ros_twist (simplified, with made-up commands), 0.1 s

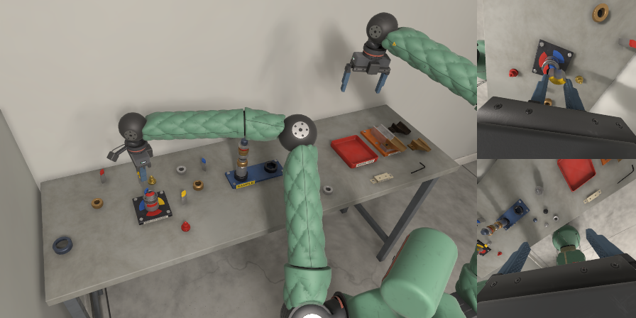R 696 30 457, 0 0 -100, 0 -100 0, 110. L 531 769 181, 1 0 -100, 88 48 1, 31. Base. Camera -327 515 1078, 72 -6 -69, -3 -100 7

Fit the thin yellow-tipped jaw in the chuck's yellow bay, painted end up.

right_twist: {linear: {x: 0.000, y: 0.000, z: 0.000}, angular: {x: 0.00, y: 0.00, z: 0.00}}
right_gripper: {position: 0.110}
left_twist: {linear: {x: 0.025, y: -0.079, z: -0.041}, angular: {x: -0.03, y: 0.00, z: 0.94}}
left_gripper: {position: 0.000}
cmd_vel: {linear: {x: 0.000, y: 0.000}, angular: {z: 0.00}}
